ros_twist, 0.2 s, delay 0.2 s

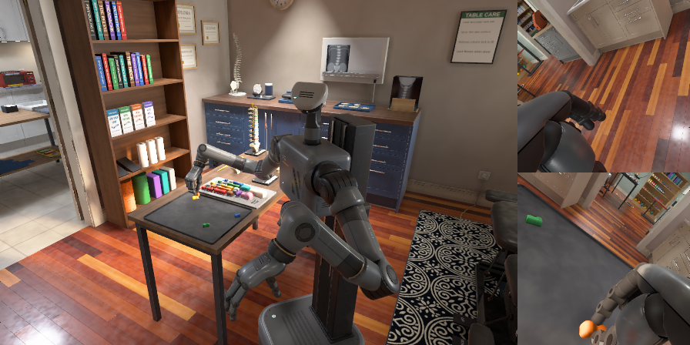R 439 -554 66, 3 6 -100, 77 63 6, 0, tips 16 35 123, 24 55 125, 6 45 64, -14 42 56. L 422 455 259, 0 0 -100, -100 0 0, 96, tips 17 13 122, 29 -106 123, 6 -107 125, -18 -107 121. Base. Camera 586 1006 833, -28 -87 -39, -95 31 -1

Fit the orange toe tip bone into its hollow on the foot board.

right_twist: {linear: {x: -0.120, y: -0.238, z: -0.004}, angular: {x: 0.00, y: -0.02, z: -0.49}}
right_gripper: {position: 0.000}
right_thumb: {thumb_x: 0.000, thumb_y: 0.000, thumb_z: 0.000}
right_index: {index_x: 0.000, index_y: 0.000, index_z: 0.000}
right_middle: {middle_x: 0.000, middle_y: 0.000, middle_z: 0.000}
right_ring: {ring_x: 0.000, ring_y: 0.000, ring_z: 0.000}
left_twist: {linear: {x: 0.000, y: 0.000, z: 0.000}, angular: {x: 0.00, y: 0.00, z: 0.00}}
left_gripper: {position: 0.096}
left_thumb: {thumb_x: 0.000, thumb_y: 0.000, thumb_z: 0.000}
left_index: {index_x: 0.000, index_y: 0.000, index_z: 0.000}
left_middle: {middle_x: 0.000, middle_y: 0.000, middle_z: 0.000}
left_ring: {ring_x: 0.000, ring_y: 0.000, ring_z: 0.000}
cmd_vel: {linear: {x: 0.000, y: 0.000}, angular: {z: 0.00}}
